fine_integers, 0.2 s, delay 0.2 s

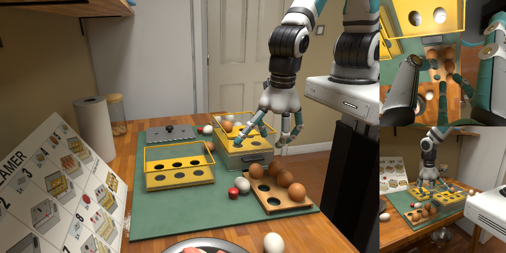R 431 182 161, 0 -8 -100, -50 87 -7, 47, tips 0 -31 146, 111 -37 131, 18 25 147, -18 25 147, -113 -36 129. Base. Camera 751 756 459, -14 -91 -38, -99 16 -4
43059,18219,16070,7991,-30153,1245,4653,0,-3146,14635,11124,-3651,13060,1809,2517,14719,-1831,2544,14671,-11253,-3645,12941,0,0,0

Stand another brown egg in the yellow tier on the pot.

40896,26808,12247,8045,-30294,146,4636,0,-3124,14713,11335,-3725,12843,1810,2529,14715,-1877,2502,14666,-11327,-3651,12854,-20,-25,0
